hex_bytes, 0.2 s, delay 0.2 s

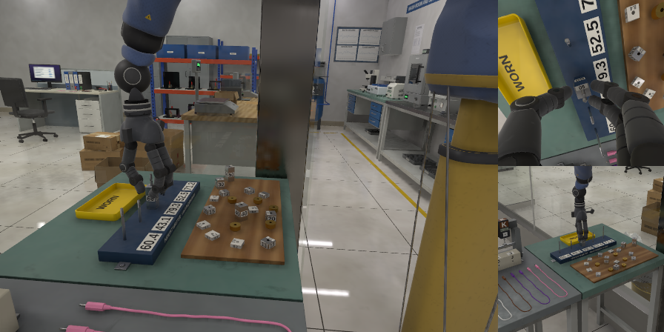R -241 289 708, 7 100 -2, 91 -7 -41, 30, tips 0 -27 176, 15 26 178, -15 25 178. Base. Camera 373, 1 31 95, 100 -3 0

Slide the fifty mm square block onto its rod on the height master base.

86E82F74582E80D7C8CE2800800800800800800800800800800800800
